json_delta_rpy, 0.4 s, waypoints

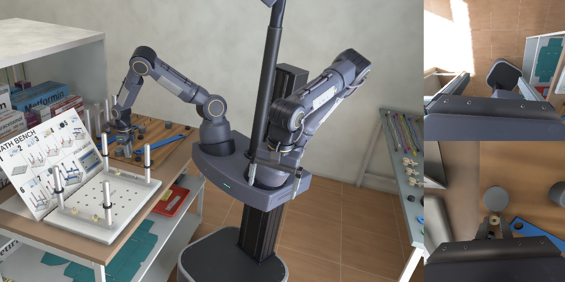R 306 -495 751, -8 9 -99, -76 -65 0, 23. L 299 347 1065, 0 0 -100, 43 -90 0, 110. Base. Camera 966 808 1618, -60 -65 -47, -76 64 8

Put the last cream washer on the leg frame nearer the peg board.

{"right": {"position": {"x": 38.8, "y": 121.7, "z": 75.4}, "rotation": {"roll": -0.1, "pitch": 0.4, "yaw": -21.6}, "grip": 0.00}, "left": {"position": {"x": -0.4, "y": 0.6, "z": 0.0}}}
